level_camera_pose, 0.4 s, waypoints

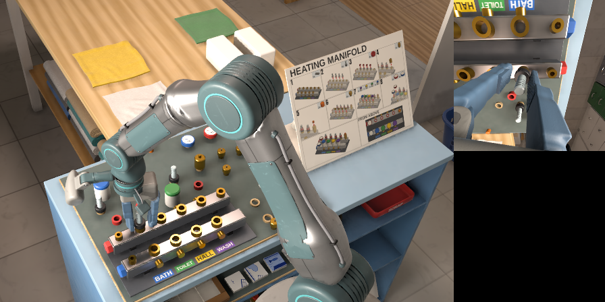R -165 1091 845, 1 100 0, -97 0 -23, 32. Base. Camera 1172, 4 70 71, 100 -5 0
R459773461501600500403500477032 B500500500

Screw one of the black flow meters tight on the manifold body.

R461773459500600500457500410032
